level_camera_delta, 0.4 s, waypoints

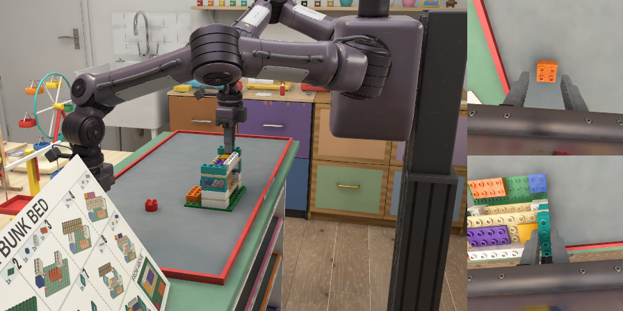R -11 403 1276, 0 100 0, 26 0 96, 14. L -306 471 959, 0 100 0, 44 0 90, 45. Base. Camera 530, 0 32 95, 100 0 0

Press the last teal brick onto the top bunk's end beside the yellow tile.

R499507500500500500493 L500500500 B500500500
